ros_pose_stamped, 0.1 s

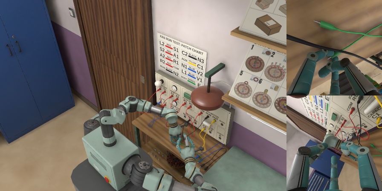R 478 -121 215, 61 78 14, 9 12 -99, 40, tips 0 -28 147, 24 14 146, -24 14 147. L 560 3 13, 3 -26 -97, 11 -96 26, 18, tips 0 -28 102, 12 -3 144, -11 -3 143. Base. Camera -453 -900 1551, 49 60 -63, 74 -67 -7
right_pose: {position: {x: 0.4780, y: -0.1212, z: 0.2151}, orientation: {x: -0.619, y: 0.213, z: -0.244, w: 0.716}}
right_gripper: {position: 0.0399}
right_thumb: {thumb_x: 0.0000, thumb_y: -0.0278, thumb_z: 0.1465}
right_index: {index_x: 0.0243, index_y: 0.0136, index_z: 0.1462}
right_middle: {middle_x: -0.0245, middle_y: 0.0138, middle_z: 0.1466}
left_pose: {position: {x: 0.5604, y: 0.0030, z: 0.0135}, orientation: {x: 0.990, y: 0.055, z: 0.010, w: 0.130}}
left_gripper: {position: 0.0180}
left_thumb: {thumb_x: 0.0000, thumb_y: -0.0279, thumb_z: 0.1023}
left_index: {index_x: 0.0116, index_y: -0.0030, index_z: 0.1439}
left_middle: {middle_x: -0.0108, middle_y: -0.0027, middle_z: 0.1434}
base: {forward: 0.0000, left: 0.0000, turn_left: 0.000}

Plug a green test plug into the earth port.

right_pose: {position: {x: 0.4775, y: -0.1212, z: 0.2153}, orientation: {x: -0.618, y: 0.213, z: -0.244, w: 0.716}}
right_thumb: {thumb_x: 0.0000, thumb_y: -0.0276, thumb_z: 0.1466}
right_index: {index_x: 0.0243, index_y: 0.0142, index_z: 0.1464}
right_middle: {middle_x: -0.0243, middle_y: 0.0136, middle_z: 0.1466}
left_pose: {position: {x: 0.5599, y: 0.0028, z: 0.0139}, orientation: {x: 0.990, y: 0.055, z: 0.010, w: 0.130}}
left_gripper: {position: 0.0033}
left_thumb: {thumb_x: 0.0000, thumb_y: -0.0279, thumb_z: 0.1003}
left_index: {index_x: 0.0021, index_y: -0.0034, index_z: 0.1401}
left_middle: {middle_x: -0.0006, middle_y: -0.0025, middle_z: 0.1388}
base: {forward: 0.0001, left: 0.0000, turn_left: 0.000}
